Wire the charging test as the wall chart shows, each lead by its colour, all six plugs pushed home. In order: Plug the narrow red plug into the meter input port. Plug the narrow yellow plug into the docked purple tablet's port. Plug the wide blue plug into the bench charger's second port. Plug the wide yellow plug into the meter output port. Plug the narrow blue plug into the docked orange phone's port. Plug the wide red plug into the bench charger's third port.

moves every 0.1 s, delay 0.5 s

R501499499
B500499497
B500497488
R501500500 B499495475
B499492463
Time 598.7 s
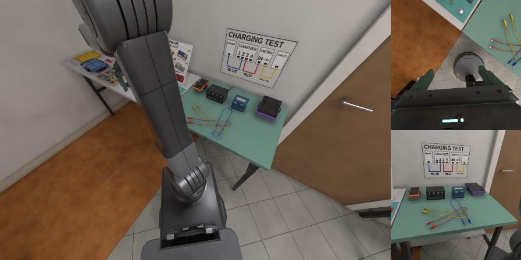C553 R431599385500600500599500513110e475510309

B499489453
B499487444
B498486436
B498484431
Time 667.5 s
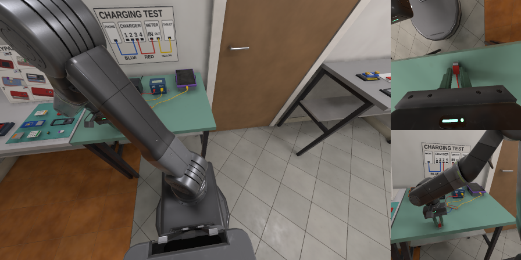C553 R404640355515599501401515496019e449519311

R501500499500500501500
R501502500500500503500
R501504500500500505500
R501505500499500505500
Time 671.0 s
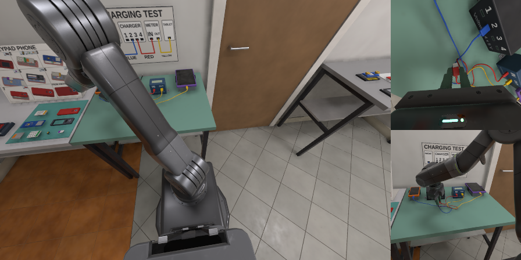C553 R400628394516596523555472579016e443526325

R499505519501517498500
R499505517501509499500
R500504512501504500500
R500503507
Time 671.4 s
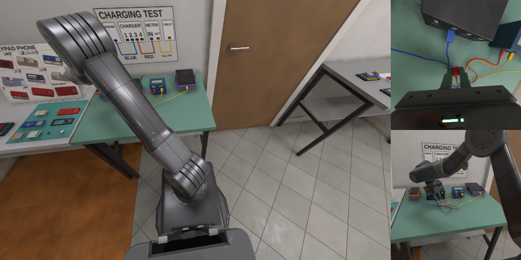C553 R400628404533594513587465534016e435536336

R500501503
R501500501
hold
hold
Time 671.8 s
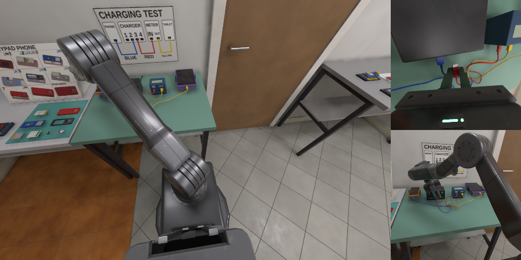C553 R399631412538592506591462513016e431544342

hold
hold
hold
R501498498
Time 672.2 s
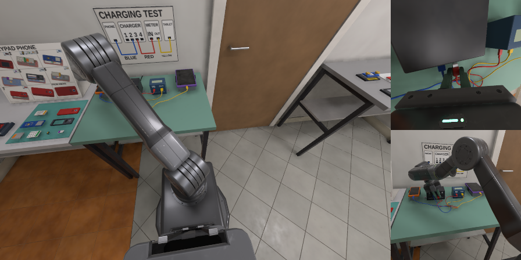C553 R399632414538592506592462512016e431545343

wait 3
R500500503499500501500
R500500506499500502500
R500500506499500502500
R500499505
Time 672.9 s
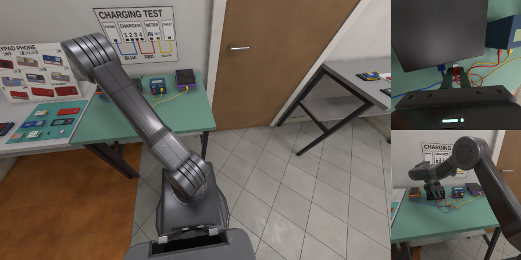C553 R399631414538592506592462513016e431544343

R501499504
R501499504
R500499504
R500500504
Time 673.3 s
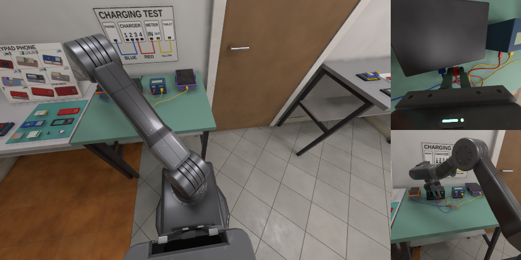C553 R399632416536593504592464513016e431546345

hold
hold
hold
R500500503
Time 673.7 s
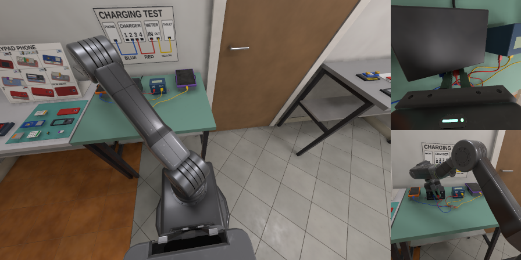C553 R398632418536593504592464513016e430547346

R500500505
R500500507
R500500508
R500500507
R500500504
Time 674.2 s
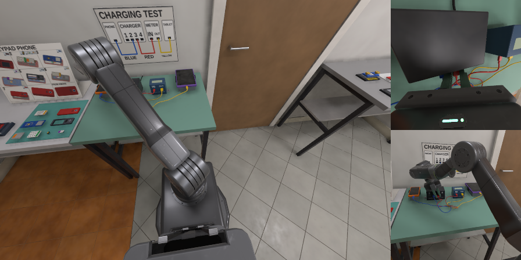C553 R398632419536593504592464513016e430548347

R500500501
R501500498
hold
hold
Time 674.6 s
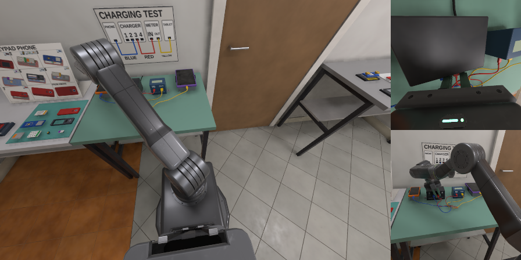C553 R398631420536593503592464513016e429549348

hold
R501500501500500500515
R501500501500500500506
hold
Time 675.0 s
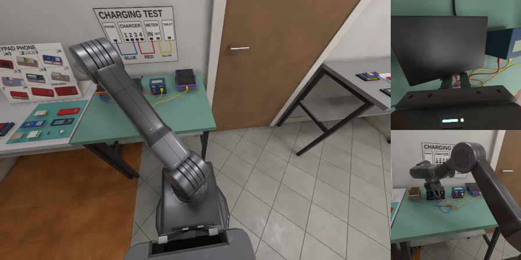C553 R398632420536593505592464513016e430548347

hold
R500499500
R500496499
R501492496
R503486490500500501500
